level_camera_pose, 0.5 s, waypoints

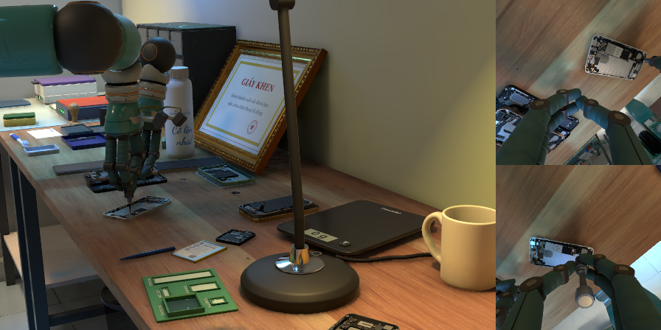R -221 326 1180, 0 100 0, -31 0 -95, 4, tips 0 -11 145, 12 11 146, -12 11 146. L -229 342 1321, -20 95 -23, -34 -29 -89, 0, tips 0 4 145, 12 -4 146, -12 -5 146. Base. Camera 391, -1 25 97, 100 2 0
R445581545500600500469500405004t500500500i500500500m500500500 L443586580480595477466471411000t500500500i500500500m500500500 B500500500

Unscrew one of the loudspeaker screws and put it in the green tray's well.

R445582545500600500469500405000t500520490i500484493m500482492 Lt500498499i500502499m500501500
